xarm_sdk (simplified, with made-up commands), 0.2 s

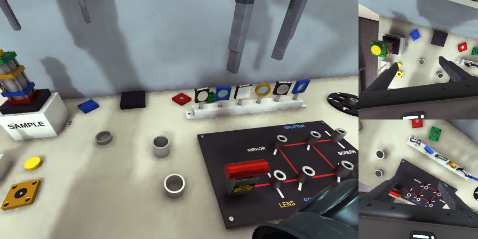R 365 -374 239, 0 0 -100, 0 -100 0, 128. L 650 -16 302, 0 0 -100, 0 -100 0, 128. Base. Head -30 41. Camera 127 -44 387, 66 -37 -65, -50 -87 0
right.set_servo_cartesian([364.9, -374.3, 239.4, -179.9, 0.1, 0.0])
right.set_gripper_position(850)
left.set_servo_cartesian([650.2, -16.0, 301.8, -179.9, 0.1, 0.1])
left.set_gripper_position(850)
base.move(0.0, 0.0, 0.0)
head.move(-29.7, 40.7)

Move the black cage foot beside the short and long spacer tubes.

right.set_servo_cartesian([364.7, -374.2, 239.4, -179.9, 0.1, 0.0])
left.set_servo_cartesian([650.0, -16.0, 301.9, -180.0, 0.0, 0.1])
base.move(-0.9, -9.3, 0.0)
